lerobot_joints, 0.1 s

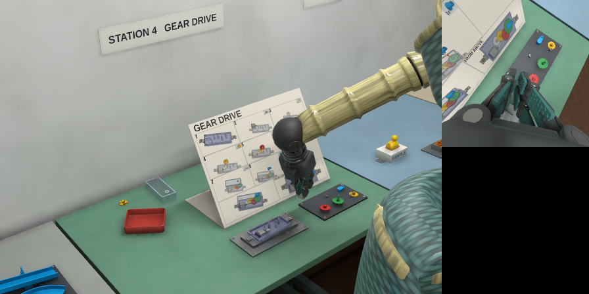R joints 116 16 58 106 86 78 134, 735 2 89, 33 -32 -89, -73 -68 -3, 6. Torso joints 560. Camera -514 490 900, 87 -18 -46, -21 -98 -3
{"j1.pos": 115.9, "j2.pos": 16.0, "j3.pos": 58.0, "j4.pos": 106.2, "j5.pos": 86.2, "j6.pos": 78.1, "j7.pos": 133.6, "grip.pos": 5, "t1.pos": 560.0}

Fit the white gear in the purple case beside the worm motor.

{"j1.pos": 116.6, "j2.pos": 9.1, "j3.pos": 58.1, "j4.pos": 106.0, "j5.pos": 86.4, "j6.pos": 81.8, "j7.pos": 139.5, "grip.pos": 0, "t1.pos": 560.0}
